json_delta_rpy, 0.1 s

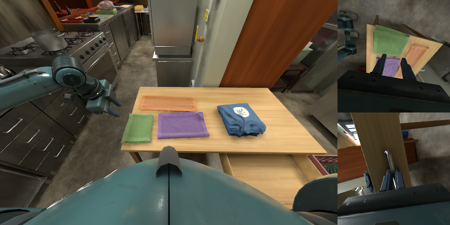R 86 -514 710, 90 -29 -32, -33 1 -94, 10. L 429 217 1001, 26 -17 -95, 97 5 25, 40. Base. Head 0 49. Camera 109 -1 1349, 66 0 -75, 0 -100 0

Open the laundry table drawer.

{"right": {"position": {"x": -2.2, "y": 0.0, "z": 0.0}, "grip": 0.00}}
